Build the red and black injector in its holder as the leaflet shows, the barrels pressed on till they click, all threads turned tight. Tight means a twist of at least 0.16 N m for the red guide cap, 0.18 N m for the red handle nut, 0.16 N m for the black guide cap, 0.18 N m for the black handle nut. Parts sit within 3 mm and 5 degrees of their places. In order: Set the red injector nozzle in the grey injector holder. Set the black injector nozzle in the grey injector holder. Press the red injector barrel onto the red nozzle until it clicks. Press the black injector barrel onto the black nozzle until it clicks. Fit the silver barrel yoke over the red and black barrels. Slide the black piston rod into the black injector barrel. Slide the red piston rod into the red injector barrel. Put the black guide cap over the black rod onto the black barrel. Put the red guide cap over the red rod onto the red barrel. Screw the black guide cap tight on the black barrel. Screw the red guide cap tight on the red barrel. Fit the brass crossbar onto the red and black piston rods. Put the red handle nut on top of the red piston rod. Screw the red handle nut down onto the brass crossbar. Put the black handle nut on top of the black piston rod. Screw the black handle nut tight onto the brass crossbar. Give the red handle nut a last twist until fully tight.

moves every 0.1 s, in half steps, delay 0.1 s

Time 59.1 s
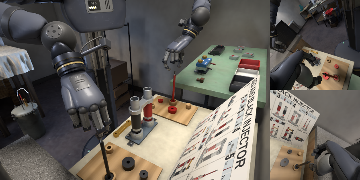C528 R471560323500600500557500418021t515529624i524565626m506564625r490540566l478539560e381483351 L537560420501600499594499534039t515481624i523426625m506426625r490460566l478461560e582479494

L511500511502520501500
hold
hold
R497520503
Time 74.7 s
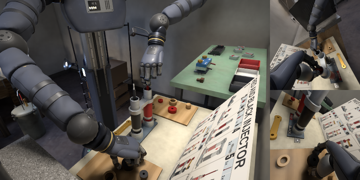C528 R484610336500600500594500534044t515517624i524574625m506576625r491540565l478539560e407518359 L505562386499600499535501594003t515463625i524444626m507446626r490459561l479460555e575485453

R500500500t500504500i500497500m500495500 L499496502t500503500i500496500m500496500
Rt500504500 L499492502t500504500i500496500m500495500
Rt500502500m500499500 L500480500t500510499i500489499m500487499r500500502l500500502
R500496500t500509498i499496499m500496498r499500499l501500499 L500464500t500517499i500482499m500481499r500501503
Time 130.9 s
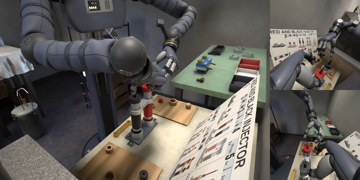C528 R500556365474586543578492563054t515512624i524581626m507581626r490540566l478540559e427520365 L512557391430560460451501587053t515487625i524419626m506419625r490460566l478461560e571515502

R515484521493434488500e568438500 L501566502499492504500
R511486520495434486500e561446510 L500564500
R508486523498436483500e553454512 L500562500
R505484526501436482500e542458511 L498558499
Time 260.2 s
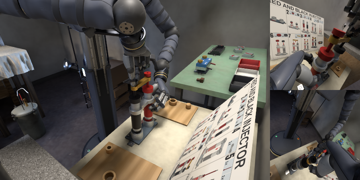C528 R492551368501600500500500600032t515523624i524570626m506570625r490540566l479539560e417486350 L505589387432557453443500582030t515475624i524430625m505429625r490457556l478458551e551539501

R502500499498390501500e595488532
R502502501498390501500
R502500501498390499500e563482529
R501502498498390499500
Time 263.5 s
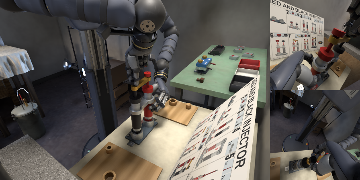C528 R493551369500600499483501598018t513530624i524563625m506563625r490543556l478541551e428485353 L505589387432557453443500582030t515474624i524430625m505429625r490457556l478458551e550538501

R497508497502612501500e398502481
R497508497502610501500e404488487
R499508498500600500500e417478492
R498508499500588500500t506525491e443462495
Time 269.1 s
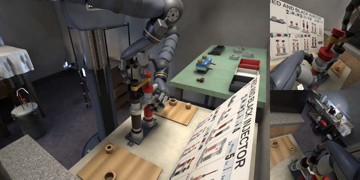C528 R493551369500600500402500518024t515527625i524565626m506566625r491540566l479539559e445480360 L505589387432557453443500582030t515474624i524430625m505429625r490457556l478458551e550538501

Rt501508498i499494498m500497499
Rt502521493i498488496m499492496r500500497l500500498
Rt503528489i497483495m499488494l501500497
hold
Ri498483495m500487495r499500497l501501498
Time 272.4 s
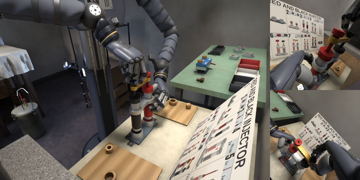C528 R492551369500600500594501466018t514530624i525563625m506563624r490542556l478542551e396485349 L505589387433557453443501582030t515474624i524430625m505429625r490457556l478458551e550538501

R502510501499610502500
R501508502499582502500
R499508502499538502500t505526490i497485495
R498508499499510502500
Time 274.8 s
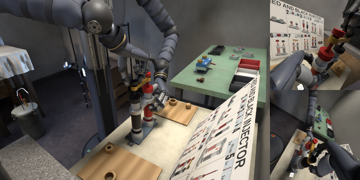C528 R492551368499600500572501570032t515523624i523571625m507570625r490540566l479540559e402480348 L505589387433557453443500582030t515474624i524430625m505429625r490457556l478458551e550538501

R504500501500392500500
R504500501500388500500e604506520
R504502501500388500500
R502500499498390499500e596496530
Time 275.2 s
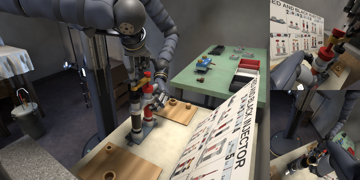C528 R492551369500600500511500599032t515523624i523571625m507570625r490540566l479539560e421484351 L505589387432557453443500582030t515475624i524430625m505429625r490457556l478458551e550538501

R502502499498390501500
R502502501498390501500e576482533
R500502500498390501500
R501500498496392501500e546476523
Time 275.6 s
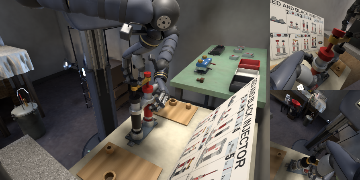C528 R493551369501600501426500567032t515523624i523571625m507570625r490540566l478539560e439483357 L505589387432557453443500582030t515474624i524430625m505429625r490457556l478458551e550538501

R500500500498424501500
R500500500500468500500
R501500498500492500500
hold
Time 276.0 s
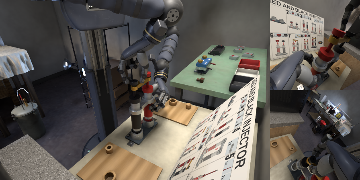C528 R493551369500600500402500518032t515523624i523571625m507570625r490540566l478539560e445480360 L505589387432557453443500582030t515474624i524430625m505429625r490457556l478458551e550538501

Rt500502500i500499500m500499500
Rt500506500i500496500m500495500
R501502498
Rt500505500i500496500m500495500
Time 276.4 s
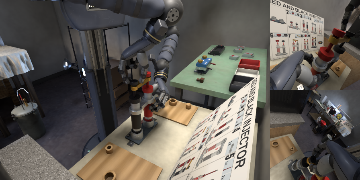C528 R493551369500600500402500518029t515525624i523569625m507568625r490540566l478539560e445480360 L505589387432557453443500582030t515474624i524430625m505429625r490457556l478458551e550538501

R501500498t500504500i500496500m499500500
Rt501500500i500496500m500501500
Rt501510497i500496499m500495498l500500499
Rt503524491i499489496m500488495r500500497l501500497
Rt503525491m499488495
Rt503527490i498487496m499487495r500500497l501501497
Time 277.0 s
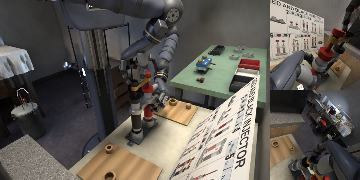C528 R493551369500600500402500518020t515530624i524565625m506565625r490540565l479539559e445480360 L505589387432557453443500582030t515474624i524430625m505429625r490457556l478458551e550538501

Rt503527489i497486495r500500497l501501497
hold
Rt504527489i498485495m500487495r500500497l500500498
R501504498t505528489m500486494l500500498
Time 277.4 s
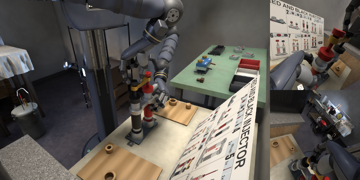C528 R493551369500600500402500518018t514532624i523565625m506564625r490540561l479540555e445480360 L505589387432557453443500582030t515474624i524430625m505429625r490457556l478458551e550538501

R501510498500502500500t505528488i498484495r500501497l500500498
R501510498500534500500t505529488l500501498
R501510498500578500500t505532486i497483494m499485494r500501498e474518489
R499510496500604500500t505533485i497482494m499484493r500501498l500501499e462520479
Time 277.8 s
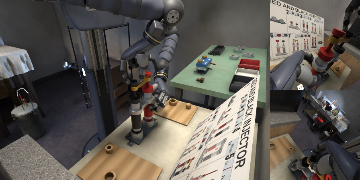C528 R493551369500600500407500536018t514532624i524565625m506564624r490541558l479541552e445481360 L505589387433557453443500582030t515474624i524430625m505429625r490457556l478458551e550538501

R499508496500610500500l500501499e445520473
R499508498500610500500t506531486r499501499e423518469
R499508498501612498500r499501499e412514466
R497508497501612498500t506529487i496483494m500485494e403512468
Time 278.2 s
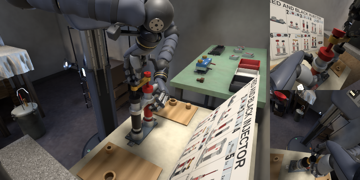C528 R493552368500600499462501593017t513532623i525565625m506564625r490542556l478542551e434484355 L505589387432557453443500582030t515474624i524430625m505429625r490457556l478458551e550538501

R497508497500612500500t506529488m500486494e400504473
R497508497500612500500t506528488r500501500e394496480
R496508499500612500500e400486486
R498508499501600498500i498483494e417478492
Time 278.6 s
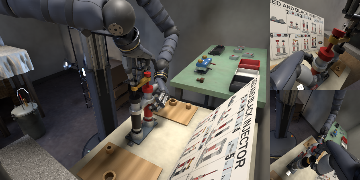C528 R492552368499600499544501590018t515532624i523566625m506563624r490543556l478542551e412484349 L505589387432557453443500582030t515474624i524430625m505429625r490457556l478458551e550538501

R498508501501586498500e445462496
R498510501500580500500e466444497
R498508499502570501500e485442500
R498508501502556501500e498452501 Le495504503
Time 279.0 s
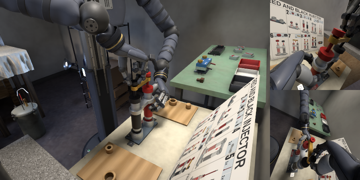C528 R492552368500600499589501545018t515532624i525565625m506563624r490543556l478542551e399475348 L505589387433557453443500582030t515474624i524430625m505429625r490457556l478458551e550538501

R498508501502550501500e496480501
R499508504502550501500e488516499
R498510506500556500500t504528489m499488495e475560501 Le499502502
R499510504499570502500e477582502
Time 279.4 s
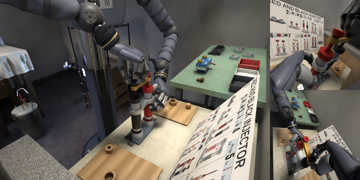C528 R492552369499600500600500508018t515532624i525565625m506563624r490543556l478542551e397470348 L505589387433557453443500582030t515474624i524430625m505429625r490457556l478458551e549538501

R498508499501580502500e495576505
R502508499500592500500e524562504
R504508501500604500500e556558507
R501508502500610500500e580556511
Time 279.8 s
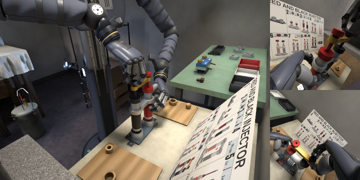C528 R492552369500600500585500447017t514532624i525565625m505563624r490543556l478542551e397485349 L505589387433557453443500582030t515474624i524430625m505429625r490457556l478458551e550538501

R501508502499610502500e595552517
R501508502499578502500e572536515
R501508502499534502500t507528489
hold
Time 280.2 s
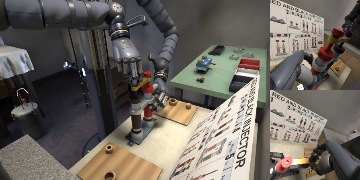C528 R492552369500600500535500406017t514532624i525565625m505563624r490543556l478542551e413495351 L505589387432557453443500582030t515474624i524430625m505429625r490457556l478458551e550538501

hold
R500508500500500500500
R502504501t502515496i498492498m500494498
R502500501t499500500i500499500m500501500
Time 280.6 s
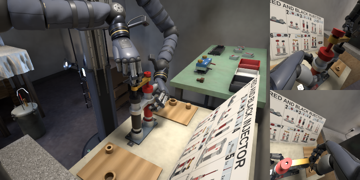C528 R492552369501600500534500406017t515531624i524565625m505562624r490543556l478542551e414495351 L505589387433557453443500582030t515474624i524430625m505429625r490457556l478458551e550538501

R500498500502474501500t500499500i500501500m500502500
R501500498502430501500t500498500i500503500m500503500
R499500498500400500500t500497500i500504500m500503500e415456485
R496500499500392500500t500494500i500505500m500505500r500499502l500499501
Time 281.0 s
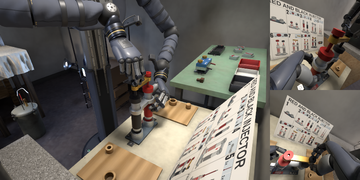C528 R492552369499600501564501423023t515528624i524568625m505565625r490543556l478542551e408493350 L505589387432557453443500582030t515474624i524430625m505429625r490457556l478458551e550538501

R498500499500398500500i500503500m501504500r500500504l500499503
R502500499501412498500i499500500r500499504l500499503e466442495
R502500499502422499500r500499503l501498506
R501498496502430501500r500497504
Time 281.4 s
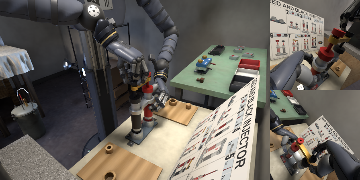C528 R492552369499600499599501484032t514523624i524571625m506570625r490542560l478540554e395481348 L505589387433557453443500582030t515474624i524430625m505429625r490457556l478458551e550538501

R501498496501440498500r500498504l500500503
R503500497501444498500l500500502
R503502497500446500500r500500502e515500498
R503500497500440500500r500500502l501500501
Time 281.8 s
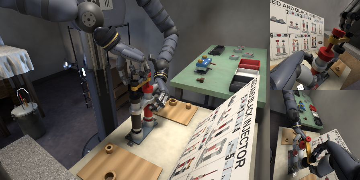C528 R492551368500600500595501530032t514523624i524570625m506570625r490540564l478539559e397473348 L505589387433557453443500582030t515474624i524430625m505429625r490457556l478458551e550538501

R502502501500430500500
R501502502502426501500e535540501
R502500501500416500500
R504498499500400500500
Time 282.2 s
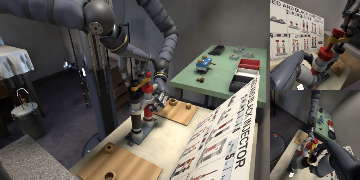C528 R492551368499600500567501574032t514523624i524570625m506570625r490540566l479539559e402480348 L505589387433557453443500582030t515474624i524430625m505429625r490457556l478458551e550538501

R504500499500392500500e594518513
R504502499500390500500
R502502501499390502500e603498526
R502502501498390501500
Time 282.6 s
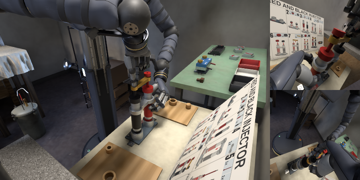C528 R493551368501600500503500600032t514523624i524570625m506570625r490540566l479539559e420485351 L505589387433557453443500582030t515475624i524430625m505429625r490457556l478458551e550538501

R502500499498390499500e589488532
R502500501498390501500
R500500500498388501500e564482530
R500502500498390501500
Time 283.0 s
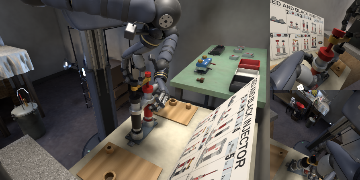C528 R493551369501600501428500569032t514523624i524570625m506570625r490540566l479539559e439483357 L505589387432557453443500582030t515475624i524430625m505429625r490457556l478458551e550538501

R501502498498420499500
R501500498498464499500
R501500498
hold
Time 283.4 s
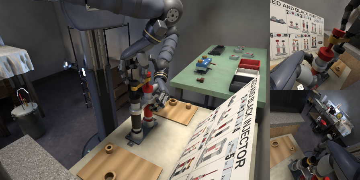C528 R493551369500600500402500518032t514523624i524570625m506570625r490540566l479539559e445480360 L505589387432557453443500582030t515474624i524430625m505429625r490457556l478458551e550538501

hold
hold
Rt501505500i500496500m500496500
R501502502
Ri500495500e504492501
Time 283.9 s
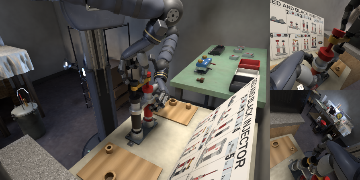C528 R493551369500600500402500518028t515525624i524568625m506568625r490540566l479539559e445480360 L505589387433557453443500582030t515474624i524430625m505429625r490457556l478458551e550538501

R500500500t500504500i500495500m500496500
Ri500501500m500496501
R501500498t499500500i500499500m500501501
R501506498t501515496i499492498m500495498r500501499l500500499
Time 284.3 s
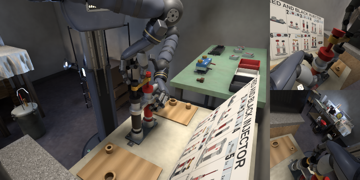C528 R493551369500600500402500518022t515528625i524566626m506564626r490540566l479539559e445479360 L505589387432557453443500582030t515474624i524430625m505429625r490457556l478458551e550539501

R500510500500506500500t503527490i498485496m500489494r500500497l500500497
R502508501500546500500t503528489i498485495m500487494l501500497
R501506496500588500500t504530487i497484494m499486493r500500497
R499506496500606500500t505533485i497482493m499484493r500500497l501501498e456522478
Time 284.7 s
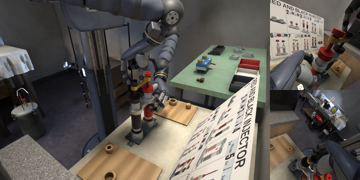C528 R493552369500600499409500541018t515531624i524564625m507564624r490540563l479539557e445481360 L505589387432557453443500582030t515474624i524430625m505429625r490457556l478458551e550539501

R499506496500612500500t506536482i497480492m499482491l500500498
R499506498501612498500r500500497l500500498e424514467
R499506498501612498500t506534483i497482493m499483492l500500498
R499506498500612500500t505532485i496483494m499484493r500501497l500501498e404506470
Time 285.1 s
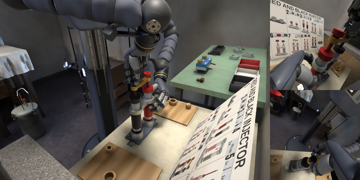C528 R493552369500600499468501595017t515532623i525564625m506564624r490540560l479540554e432485354 L505589387433557453443500582030t515474624i524430625m505429625r490457556l478458551e550538501

R499506498502612501500t505530487i496484495m500486494l500501498
R498506499501612498500t505528488r500501498l500501498e398490481
R496506499501608498500i497484494m500487494r500501499
R498506499501596498500t504526489r500501499l500501499e427470493
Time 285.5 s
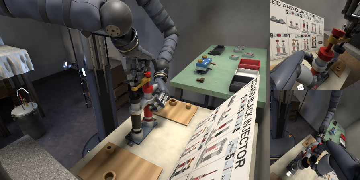C528 R492552368499600499550501587018t515532623i524565625m506564624r490541557l478541552e411484349 L505589387433557453443500582030t515474624i524430625m505429625r490457556l478458551e550538501

R498506499500584500500t504525490i498485495m499488495r500501499e454452496
R500506500500576500500t504526490i498485495m500488495r499501499
R500506500501564498500t504529487i497484494m500487494r499502499e494440500
R498506501502554499500t504530487m500486494e498454501
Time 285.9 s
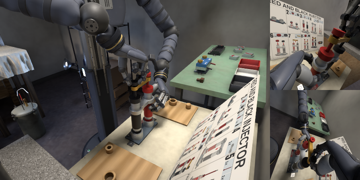C528 R492552369499600499591501542018t515531623i524564625m506563624r490542556l478542551e400474348 L505589387433557453443500582030t515474624i524430625m505429625r490457556l478458551e550538501

R498506501502550501500i497483494e494486500
R499506504501550502500t505533485i498481493m500484493e480528499
R499506502499558502500t505534484e471572500 Le499504502
R500506500500574500500i497481493m499484492
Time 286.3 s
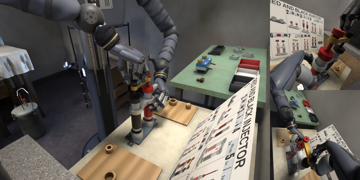C528 R492552369499600500600501505017t515532623i525564625m507564624r490543556l478542551e398471348 L505589387432557453443500582030t515474624i524430625m505429625r490457556l478458551e549538501

R501506498500586500500t506533485i496483494m498484493
R502506501500598500500t506531486m499485493
R502506501498606499500
R502506501498610499500t506530487i497484494m500486494e586552513
